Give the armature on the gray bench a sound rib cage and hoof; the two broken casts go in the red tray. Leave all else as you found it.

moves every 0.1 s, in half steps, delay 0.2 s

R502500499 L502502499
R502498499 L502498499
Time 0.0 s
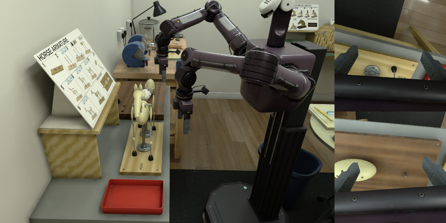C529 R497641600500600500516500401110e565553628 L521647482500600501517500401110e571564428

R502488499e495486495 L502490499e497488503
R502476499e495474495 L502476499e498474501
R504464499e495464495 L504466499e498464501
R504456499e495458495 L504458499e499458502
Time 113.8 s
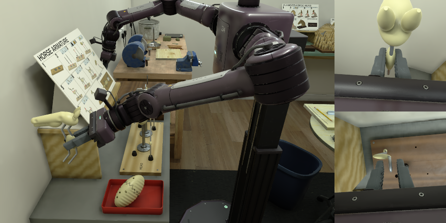C529 R418627579473596500501500600022e508539591 L436606390412542478475499597014e553542359

hold
hold
hold
hold
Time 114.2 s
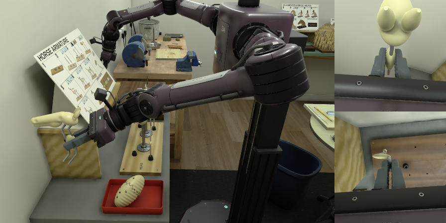C529 R418627579473596500501500600004e508539591 L436606390412542478475499597014e553542359

hold
R502486501
R504470501
R504462501
R508460500
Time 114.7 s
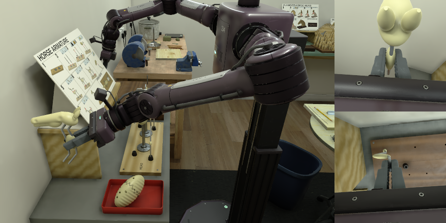C529 R418625579473596500501500600004e508538591 L436606390412542478475499597014e553542359

R526458497
R549456495
R574460487
R593468478
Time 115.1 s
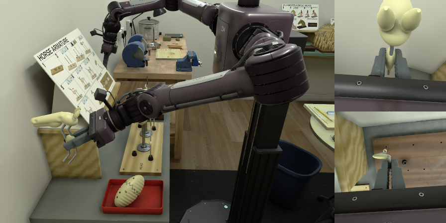C529 R423614578473596500501500600004e514534596 L436606390412542478475499597014e553542359

R600480467
R599492456499500498500
R595498449499500496500
R590500444
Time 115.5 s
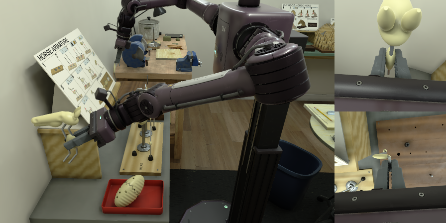C529 R444609571473596500501500600004e527534606 L436606390412541478475499597014e553542359

R578502428
R563506413e481484485
R541510403e456472465
R522512398e439468450
